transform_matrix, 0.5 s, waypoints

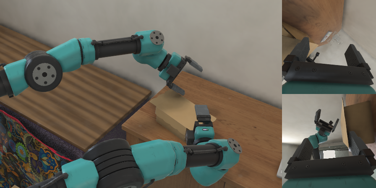R 875 -107 113, 49 87 5, -2 7 -100, 94. L 967 64 131, 59 -63 -50, 60 -8 80, 94. Camera 220 -817 958, 41 67 -62, 85 -52 1
right matrix: 0.872 -0.017 0.489 0.875 -0.487 0.069 0.871 -0.107 -0.049 -0.997 0.052 0.113; gripper: 0.094
left matrix: 0.545 0.597 0.588 0.967 0.770 -0.078 -0.634 0.064 -0.333 0.798 -0.502 0.131; gripper: 0.094

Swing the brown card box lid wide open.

right matrix: 0.873 -0.017 0.488 0.875 -0.486 0.069 0.871 -0.107 -0.049 -0.997 0.052 0.112
left matrix: 0.488 0.628 0.605 0.971 0.805 -0.055 -0.591 0.066 -0.338 0.776 -0.533 0.114
